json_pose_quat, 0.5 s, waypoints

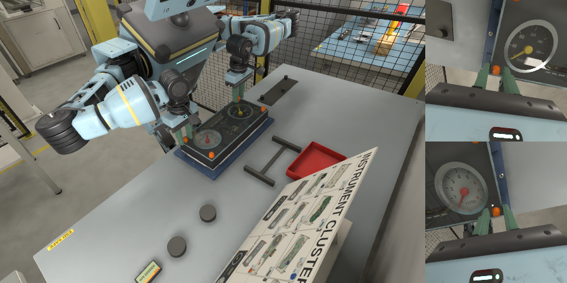R 374 -260 64, 0 0 -100, 0 -100 0, 30. L 372 46 65, 0 0 -100, 1 -100 0, 30. Base. Camera 847 -611 596, -51 51 -69, 75 65 -6
{"right": {"position": [0.374, -0.260, 0.064], "rotation": [0.001, -1.000, 0.001, 0.000], "gripper": 0.030}, "left": {"position": [0.372, 0.046, 0.065], "rotation": [0.001, 1.000, 0.005, -0.001], "gripper": 0.030}, "base": [0.000, 0.000, 0.000]}

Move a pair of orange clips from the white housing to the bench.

{"right": {"position": [0.374, -0.260, 0.062], "rotation": [0.001, -1.000, 0.002, 0.000], "gripper": 0.000}, "left": {"position": [0.372, 0.046, 0.063], "rotation": [0.001, 1.000, 0.005, -0.002], "gripper": 0.000}}
